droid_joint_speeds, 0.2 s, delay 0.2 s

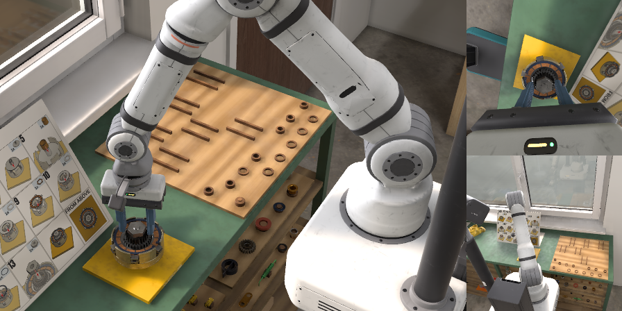R joints -27 36 118 0 25 -88, 471 210 102, 0 0 -100, 91 41 0, 43. Torso joints 532. Base. Camera -191 1011 1192, 37 -65 -66, -86 -51 2

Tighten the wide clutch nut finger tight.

[-0.01, 0.00, 0.00, -0.02, 0.00, -1.18, 0.61, 0.000, 0.000, 0.000, 0.00]
